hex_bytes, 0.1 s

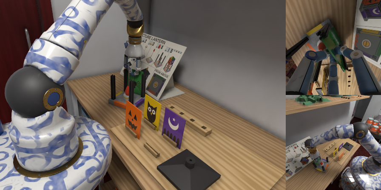R -26 358 908, 0 100 2, 100 0 -2, 0, tips 0 -6 146, 9 5 146, -6 3 146. Base. Camera 496, 2 46 89, 100 -5 0

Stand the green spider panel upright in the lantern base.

7F6804828800800800EF5800800800800800800800800800800800800
